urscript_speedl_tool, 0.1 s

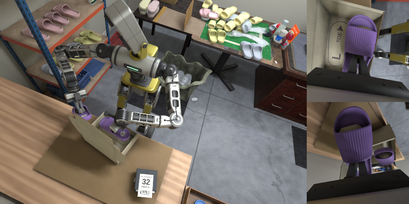R -336 945 549, 25 77 -59, 82 15 55, 7. L -114 997 470, -21 97 14, 57 1 82, 7. Base. Camera 1912, 9 82 56, 99 -11 0

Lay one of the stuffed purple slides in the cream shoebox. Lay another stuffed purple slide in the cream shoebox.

speedl(in_tool([0.000, 0.000, 0.000, 0.00, 0.00, 0.00]), a=5) # right
rq_move(255) # right
speedl(in_tool([-0.032, 0.003, 0.143, 0.00, 0.00, 0.00]), a=5) # left
rq_move(255) # left
set_base([0.000, 0.000, 0.00])
